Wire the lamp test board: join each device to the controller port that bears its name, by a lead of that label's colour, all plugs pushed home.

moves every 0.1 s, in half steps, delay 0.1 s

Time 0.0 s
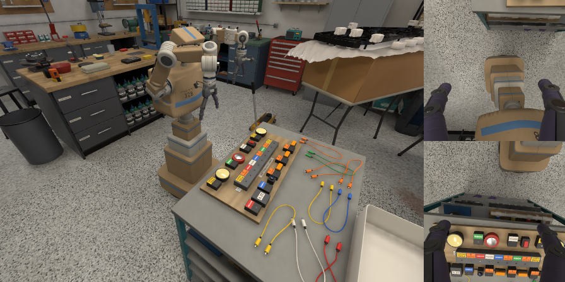C537 R499616466500600500556500583126t500426646i500574647e450553493 L548603555500600500444500417126t500575646i500426647e513548606

R498498504 L498498504
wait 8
Lt500499500i500501500
L498494502t500488500i500512500
L498492502e500498504
Lt500489500i500511500e502498504
Lt500493500i500511500
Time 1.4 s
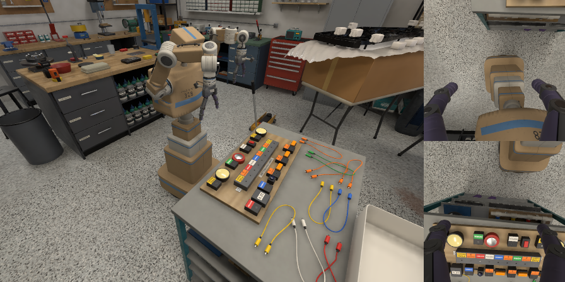C537 R499616466500600500556500583126t500426646i500574647e450553493 L548602555500600500444500417108t500562646i500438647e513547607

L498498504t500494500i500511500
Lt500495500i500511500
Lt500494500i500511500
Lt500493500i500511496
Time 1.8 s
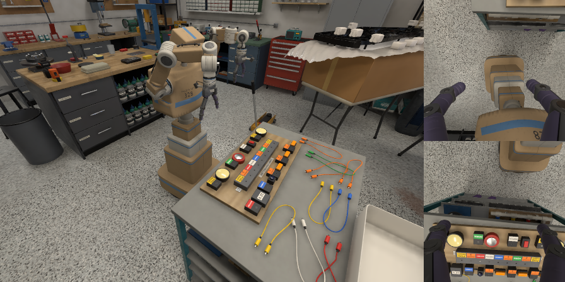C537 R499616466500600500556500583126t500426646i500574647e450553493 L548602555500600500444500417090t500556646i500449647e513547607

L498498504t500492499i500511491
L497496506t500492500i500513485
Lt500492496i500511487
Lt500492493i500511492
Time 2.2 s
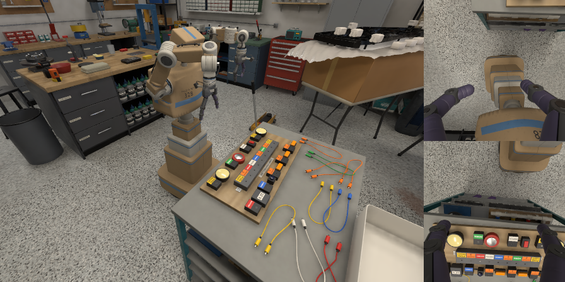C537 R499616466500600500556500583126t500426646i500574647e450553493 L548602555500600500444500417061t500545645i500468633e512547607

Lt500492490i500510497
Lt500488488i500511500
Lt500490491i500505500
R498496504 Lt500492494i500505500
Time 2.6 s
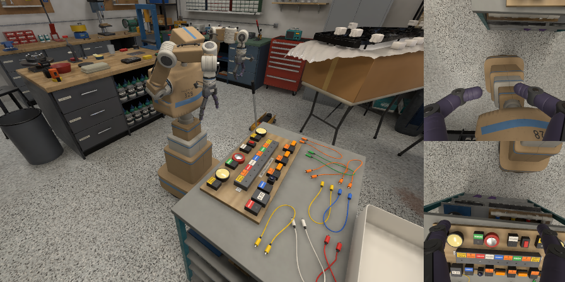C537 R499616466500600500556500583126t500426646i500574647e450553493 L548602555500600500444500417039t500533634i500478631e512547607

R498488504e506494501 L498488504t500495498e505490506
R496474504e504480502 L498474504t500495500e503474508
R496458504e504466502 L499458506t500495500e502464502
R496448504e507458507 L496448504498500500500i500502499e500460496
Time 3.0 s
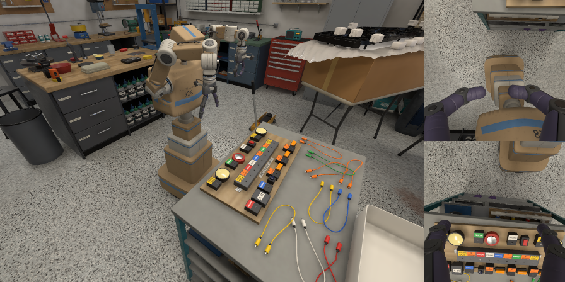C537 R499612467500600500556500583126t500426646i500574647e450551493 L548598555500600500444500417028t500526630i500481631e512544608

R498440504e507456509 L496438502t500493497i500508496e498454498
R500444504498500500500e507456507 L496440504498500498500t500498500i500501500e496454500
R500450502e506458503 L496446504t500495498i500507497e498454500
R498452502500500500500e504458502 L496448504t500500501i500496502e498456500
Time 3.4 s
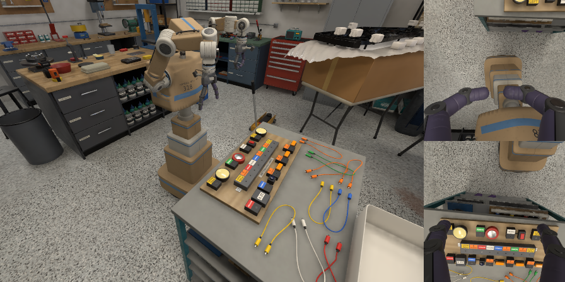C537 R499601467501600499556500583126t500426646i500574647e450541495 L547586556501600499444500417019t500520629i500485629e511534609

R496448504e502456502 L496446504e498454500
R496444504e500454504 L497444506500500498500e498454500
R496444504498500500500e500452504 L497444506i500497501e498454500
R496446504e500454504 L496446504e498456498
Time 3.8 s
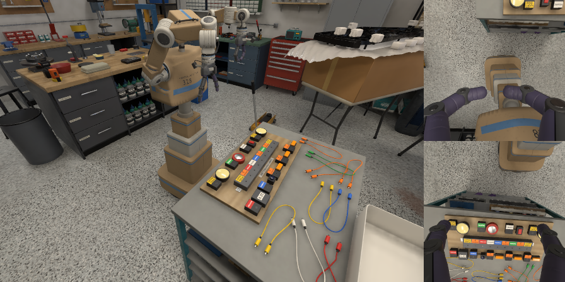C537 R499590467502600499556500583126t500426646i500574647e450531495 L547575556502600498444500417021t500520630i500482630e510524610

R497452506500500500500e504458502 L496454504500500500500e502458498
R498464504e499462494 L498466504e506460499
R498482502e499478494 L498482504e506476499
Re502494498 Le504494498
